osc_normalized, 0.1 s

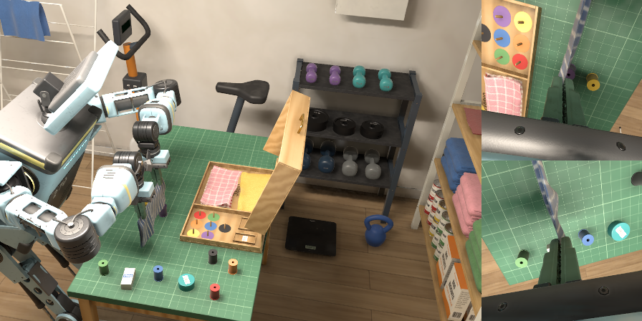R 407 -91 198, 13 2 -99, 99 0 13, 2. L 406 90 199, 15 1 -99, -99 0 -15, 2. Base. Camera 882 -1248 1280, -11 81 -57, 98 17 4

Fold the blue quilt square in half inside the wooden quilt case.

[0.000, 0.000, 0.000, 0.000, 0.000, 0.000, 1.00, 0.000, 0.000, 0.000, 0.000, 0.000, 0.000, 0.91, 0.005, 0.060, 0.000]
